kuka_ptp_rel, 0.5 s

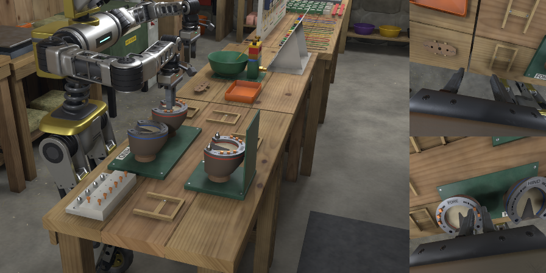R joints 90 21 -87 110 -89 93 92, 358 -24 1023, 0 0 -100, -4 -100 0, 17. L joints 135 95 -121 125 -85 103 28, 300 391 1063, 0 0 -100, -7 -100 0, 60. Torso joints 467. Base. Camera 864 -1457 1653, -23 87 -44, 96 27 2

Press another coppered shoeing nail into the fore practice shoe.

R: PTP_REL {A1 2.78, A2 21.43, A3 0.50, A4 14.27, A5 3.67, A6 0.48, A7 -7.00}
L: PTP_REL {A1 0.13, A2 -0.02, A3 0.17, A4 -0.17, A5 0.19, A6 0.24, A7 -0.12}
SET_torso({t1 -1.8})
